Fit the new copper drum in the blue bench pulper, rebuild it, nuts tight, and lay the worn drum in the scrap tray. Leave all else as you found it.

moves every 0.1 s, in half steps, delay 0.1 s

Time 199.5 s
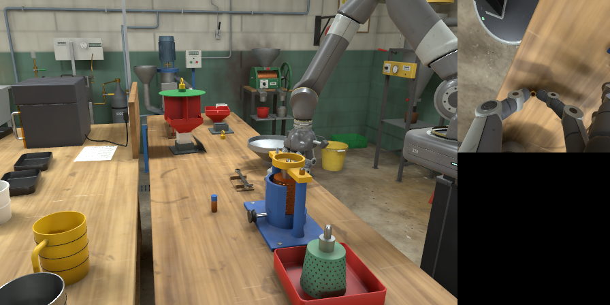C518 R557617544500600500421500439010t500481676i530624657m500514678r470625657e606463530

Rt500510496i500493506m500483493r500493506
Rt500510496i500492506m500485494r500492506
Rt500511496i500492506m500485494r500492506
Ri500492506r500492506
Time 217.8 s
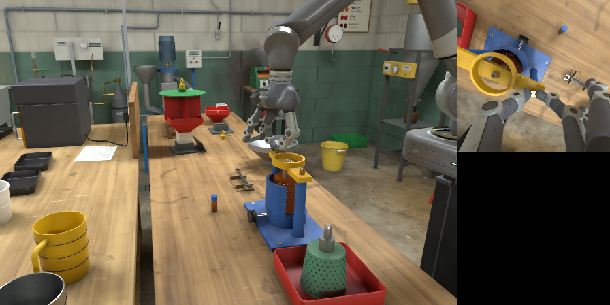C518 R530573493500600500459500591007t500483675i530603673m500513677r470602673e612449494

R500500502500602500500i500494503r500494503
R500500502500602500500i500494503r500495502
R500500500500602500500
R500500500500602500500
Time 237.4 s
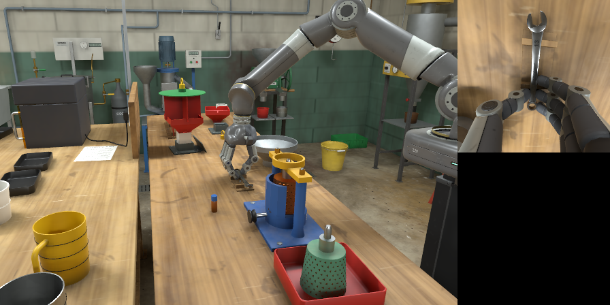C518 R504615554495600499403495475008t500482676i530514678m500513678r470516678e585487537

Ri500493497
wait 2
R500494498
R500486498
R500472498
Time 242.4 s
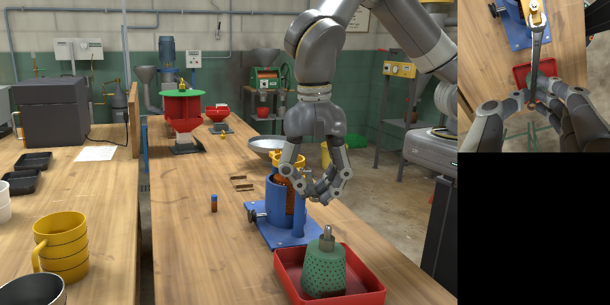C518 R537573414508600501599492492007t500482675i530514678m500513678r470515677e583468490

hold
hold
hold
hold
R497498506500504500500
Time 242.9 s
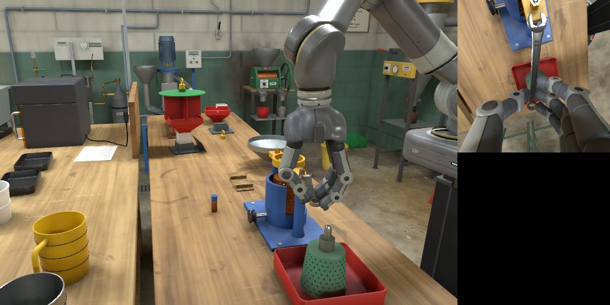C518 R537574414508600500599492493007t500482675i530514678m500513678r470515677e582469491

R495498513502506500500
R496500515
R493500511500504500500
R479500508500516500500
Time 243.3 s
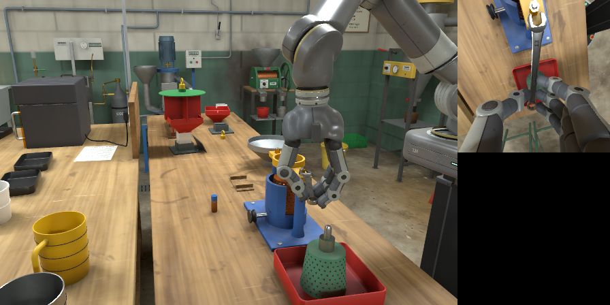C518 R537574416508600501599493490007t500482675i530514678m500513678r470515677e583468492

R461498508500530500500
R455500511500536500500
R457500513500536500500
R460500519500536500500
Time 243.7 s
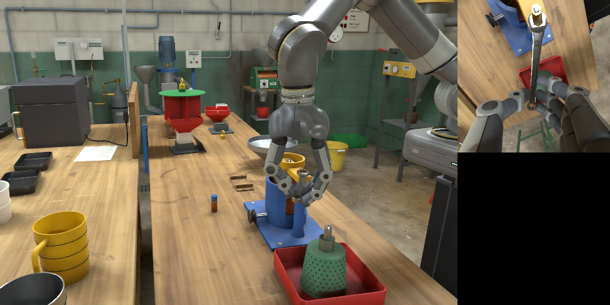C518 R530574418508600499595492471007t500482675i530514678m500513678r470515677e581470491

R462500520500534500500
R464500524500536500500
R467498526500536502500i500489495m500489495
R469498528500536502500
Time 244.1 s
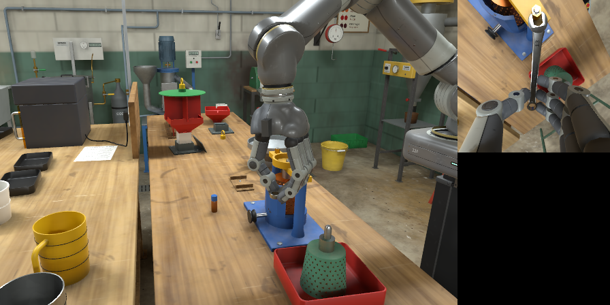C518 R521574422508600497584492446007t500482675i530514678m500513678r470515677e580471492

R475498525500530500500
R493500509500508500500
R513500492500486500500
R517498490
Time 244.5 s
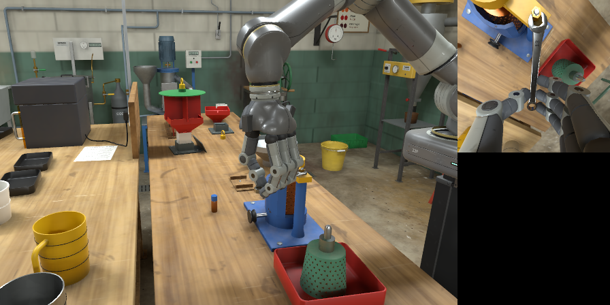C518 R517574426506600495573492433007t500482675i530514678m500513677r470515677e580471493

R508498497502494500500e498504504
Re496506504
hold
hold
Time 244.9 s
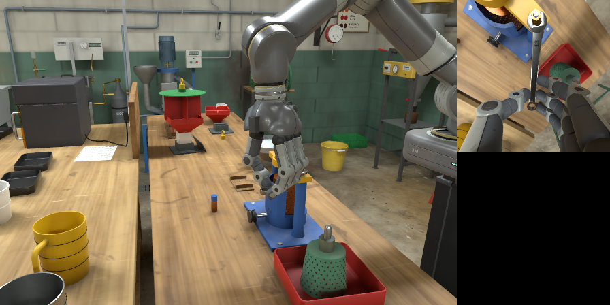C518 R518574425507600496576493436007t500482675i530514678m500513677r470515677e580472493

hold
hold
R502500504
R503500508
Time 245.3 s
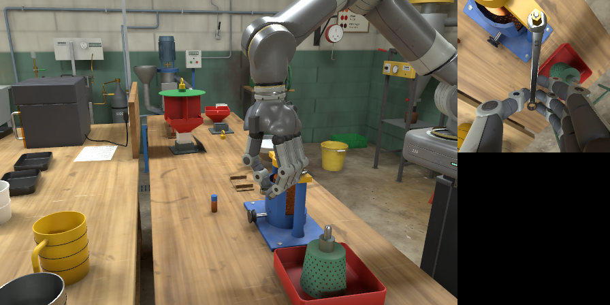C518 R518574426507600496576493436007t500482675i530513677m500513677r470515677e580472494

hold
hold
hold
R487500513500516500500
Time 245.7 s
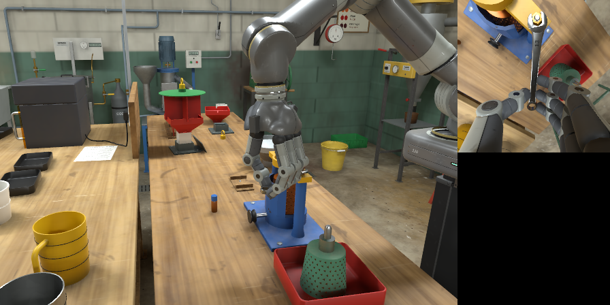C518 R519574426507600496576493436007t500482675i530514678m500513677r470515677e580471494

R475498527500532500500
R472498533500536500500
R474500535500538500500
R476500535500538500500
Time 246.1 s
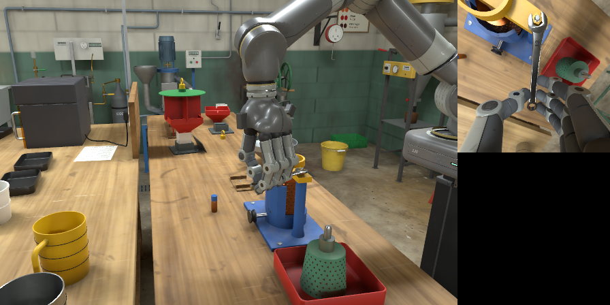C518 R514574432506600495560493421007t500482675i530514678m500513677r470515677e580471495

R478500539500538500500
R482500538500538500500
R484498540500536500500
R487498542500536500500
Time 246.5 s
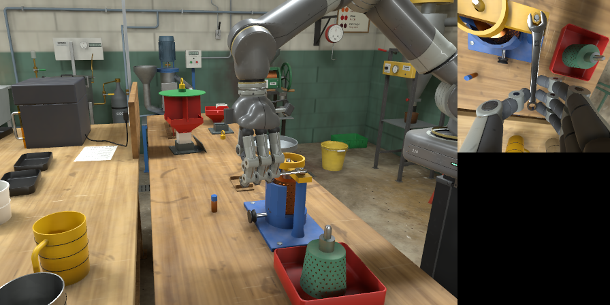C518 R509574441504600493531492405007t500482675i530514678m500513677r470515677e582470498

R491500543500536500500
R493500543500536500500
R497498543500538500500
R499498544500538500500
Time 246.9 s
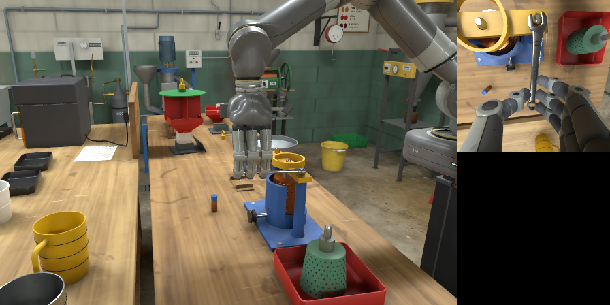C518 R507574449502600492507492401007t500483675i530514678m500513677r470515677e584468500

R503500544500536500500
R505500544500536500500
R509500545500536500500e520486516
R513500545500536500500
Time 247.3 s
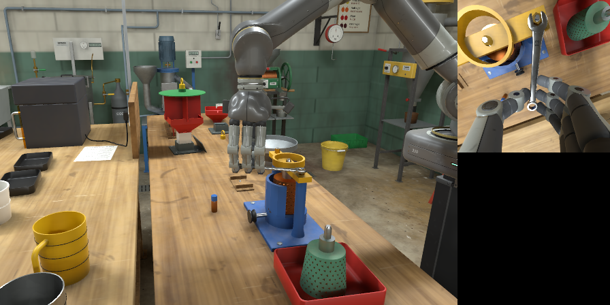C518 R508574459499600492475492404007t500483675i530514678m500513677r470515677e590464504

R515498545500536500500
R519500542500538498500
R521500540500538498500t500517493
R525500542500536498500
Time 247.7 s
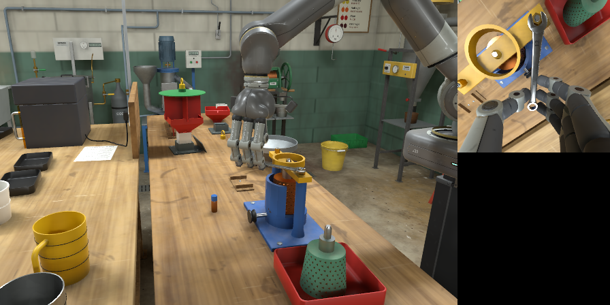C518 R511574466497600492451492413007t500483675i530514678m500513677r470516678e594461505

R526498537502532500500
R517500524502522500500
R507500511
hold
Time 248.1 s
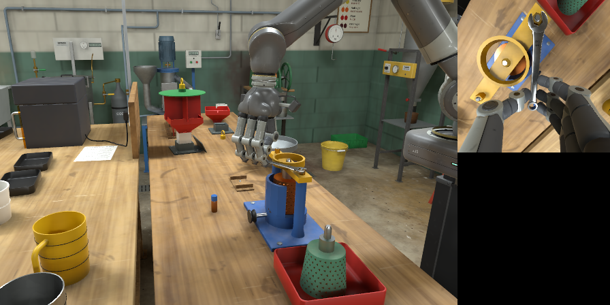C518 R514574472495600493435492425007t500483675i530514678m500514678r470516678e600457504

hold
R500500502500496500500
R496500496500492500500
R493500495500490500500
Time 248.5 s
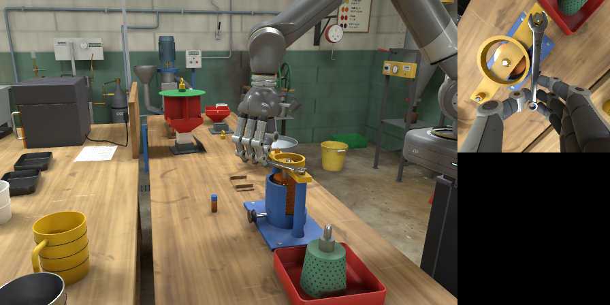C518 R514574472495600493437492423007t500483675i530515678m500513678r470516678e599457504

R493500493500492500500
R492500497500494500500
R492498501
hold
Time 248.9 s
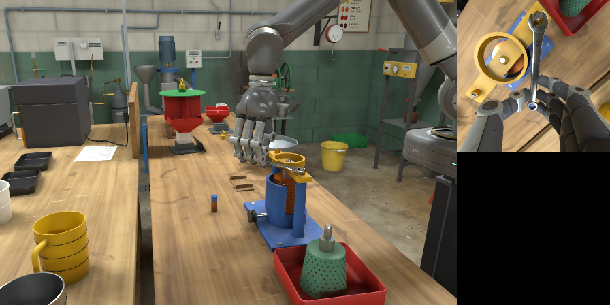C518 R513574471496600493439492421007t500483675i530514678m500513677r470516678e598458504

hold
R500500498
hold
R500500500
hold
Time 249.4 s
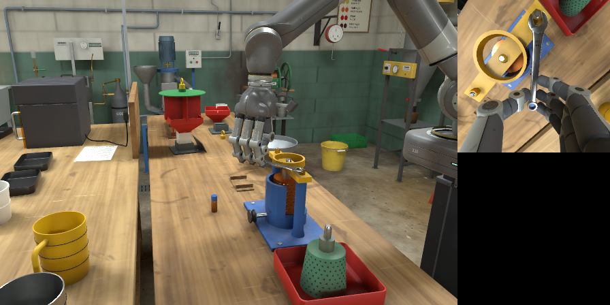C518 R512574471496600493440492421007t500483675i530514678m500513677r470516678e598459504

R496500502
R489500505
R483500508
R481498508
R479498488498486500500
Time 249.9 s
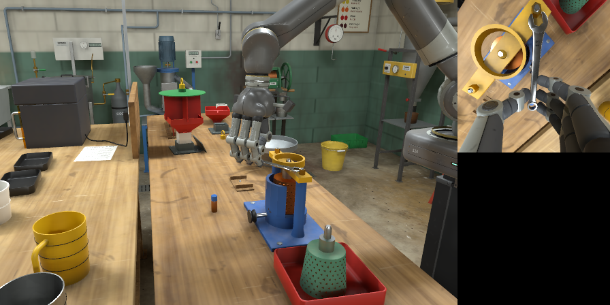C518 R510574472496600493440492420007t500483675i530514678m500513677r470516678e596460505

R471500457498462500500
R466500433498444500500
R472500425500438500500
R483498421500438502500
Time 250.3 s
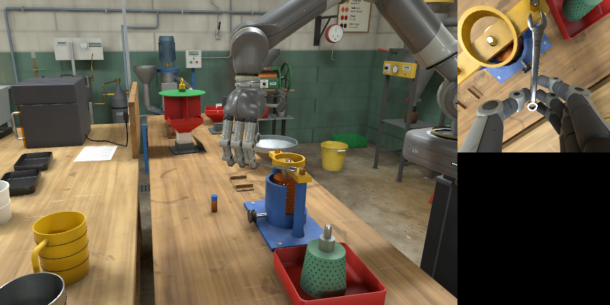C518 R504574464498600491462491408007t500483675i530514678m500513677r470516678e589465505

R493498420500440502500e464530484
R501500419500440500500e468528481
R510500422498438500500
R520500423498438500500
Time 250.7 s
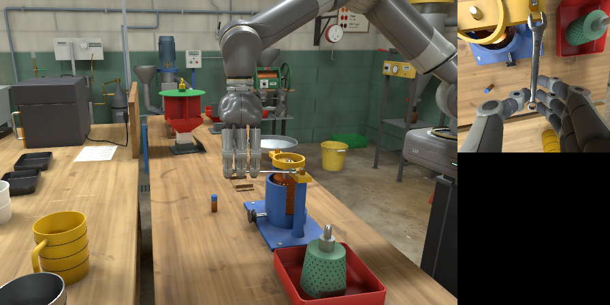C518 R502574444503600491514491401007t500483675i530514678m500513677r470516678e580473499

R530498426500440500500
R538500429500440500500
R547500434500438500500
R554500442500440500500
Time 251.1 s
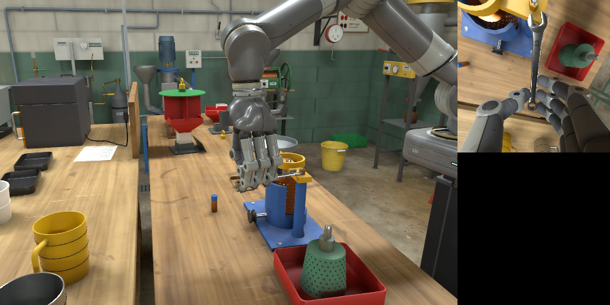C518 R508574430506600492552490415007t500483675i530514678m500513677r470516678e577474494

R561498447500440500500
R548498462500454500500
R522498483500478500500
R504500498
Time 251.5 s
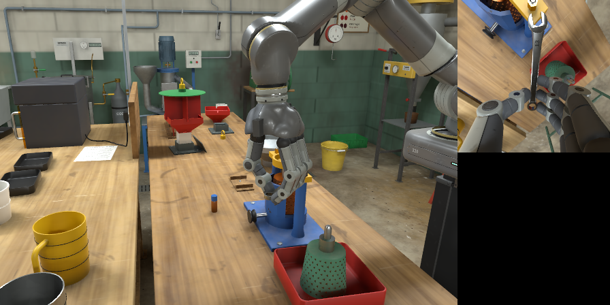C518 R520574419508600496583491445007t500483675i530514678m500513677r470516678e578473490

hold
hold
hold
R501500508
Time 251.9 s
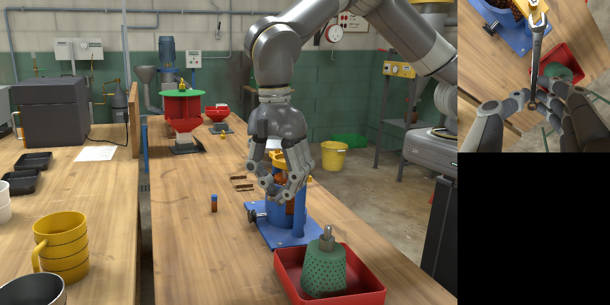C518 R521574419508600496584491447007t500483675i530514678m500513677r470516678e578473490

R500500516500502500500
R502498516
R507498509500500500500
R522500496500486500500e503498506
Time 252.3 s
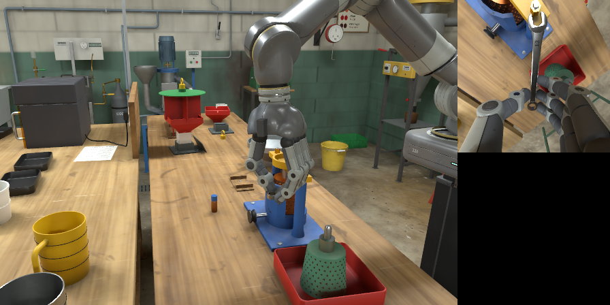C518 R521574421508600496584491446007t500483675i530514678m500513677r470516678e579472492

R534500484502470500500e502498502
R540498483502464500500
R543498487500464498500
R543500491500464498500
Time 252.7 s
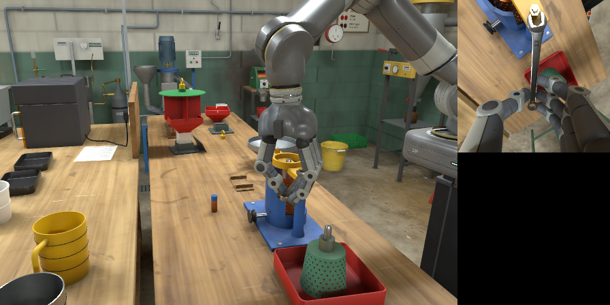C518 R528574418509600498593491466007t500483675i530514677m500513677r470516678e581471492

R540500496500466500500
R526500501500476500500
R513498507502488500500
R502500504502496498500
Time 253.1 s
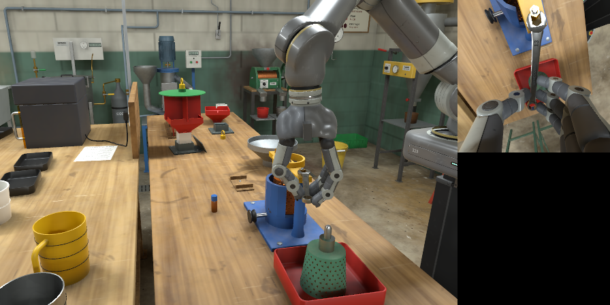C518 R535574418509600500599491486007t500483675i530514677m500513677r470516678e582469493

R500500500
R500500500500500500500
hold
hold
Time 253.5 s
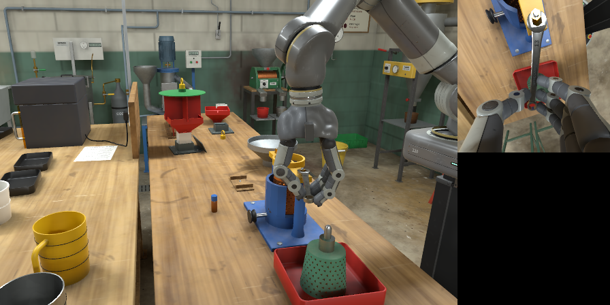C518 R535574418510600500599491488007t500483675i530514677m500513677r470516678e582469493

R498498504
R499498508t500516493m500488495r500489496
hold
R500500502
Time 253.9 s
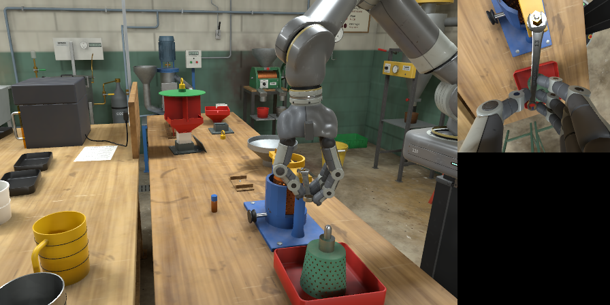C518 R535574419509600500599491488007t500483675i530514677m500513677r470516678e583469493

hold
hold
R482500504500512500500
R467500508500526500500
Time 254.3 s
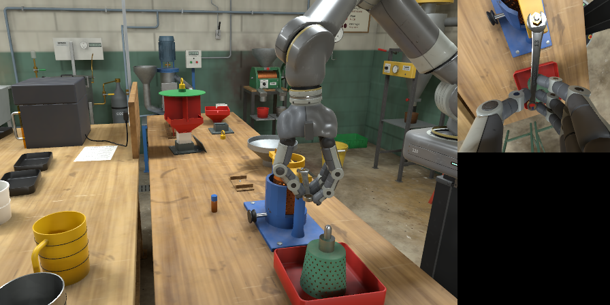C518 R534574419509600500598491484007t500483675i530514677m500513677r470516678e582469493

R461500510500532500500
R457498515500534500500
R458500517500534500500
R458500519500532502500
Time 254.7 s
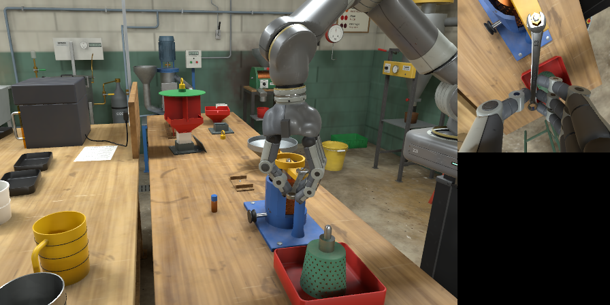C518 R528574421510599498592490463007t500483675i530514678m500513677r470516678e581470493

R462500522500530502500
R466498522500528502500
R476500517500518500500
hold
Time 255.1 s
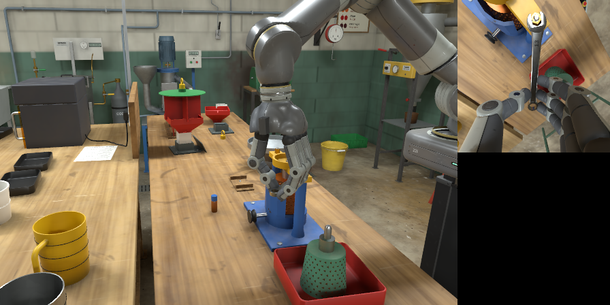C518 R521574424509599495582490444007t500483675i530514678m500514677r470516678e580471494

hold
hold
R481500514502512502500
R472500523502522502500
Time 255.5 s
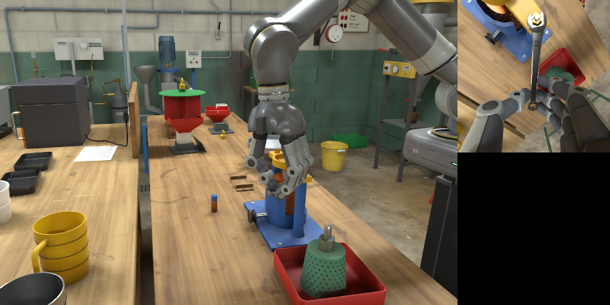C518 R520574425509600495580490441007t500484675i530514678m500514678r470517678e580471494

R469500528500526502500t500514495r500487495
R471500527500526500500e498506514
R473498529500524500500
R475500529502522502500
